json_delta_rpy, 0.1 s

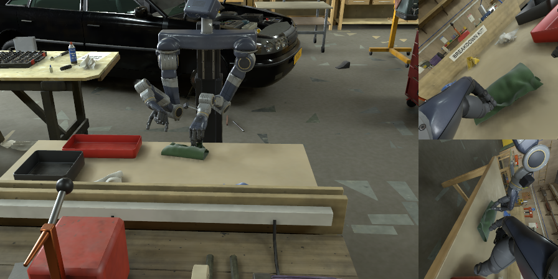R 377 -239 907, 55 -14 -82, 24 97 0, 58, tips 15 -3 124, 15 96 125, 6 43 74, -10 40 66, -22 39 60. L 457 -43 863, 20 -6 -98, -94 26 -21, 0, tips 15 -45 124, 25 -45 124, 7 -50 126, -10 -41 57, -22 -41 52. Base. Camera 2278 143 1744, -90 -6 -43, -6 100 -1

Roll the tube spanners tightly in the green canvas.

{"right": {"grip": 0.59}, "left": {"position": {"x": 1.0, "y": 0.6, "z": 4.1}}}
